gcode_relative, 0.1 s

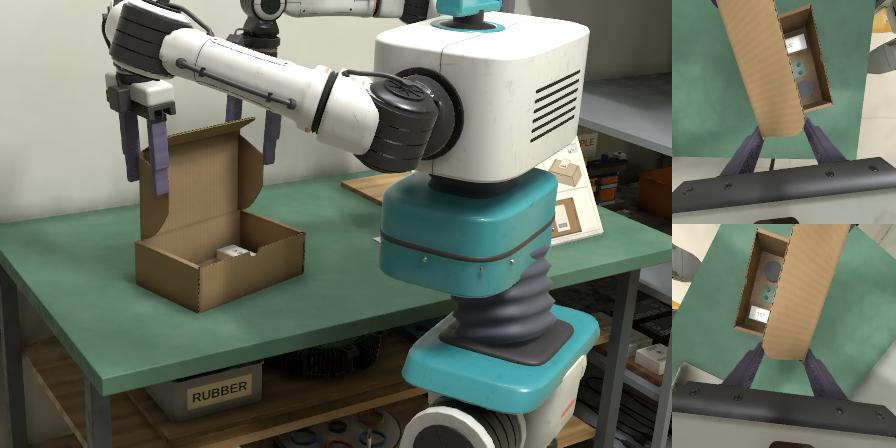R 504 -108 190, 2 8 -100, 100 -4 2, 68. L 544 114 188, -2 -8 -100, -95 32 -1, 68. Base. Camera -509 1312 707, 48 -81 -35, -85 -52 4

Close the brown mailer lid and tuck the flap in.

T1 G91 G1 X0.2 Y2.1 Z0.6 A0.2 B-0.2 C2.7 S67.6
T2 G91 G1 X-0.4 Y-2.0 Z0.5 A-0.2 B-0.1 C-2.7 S67.9
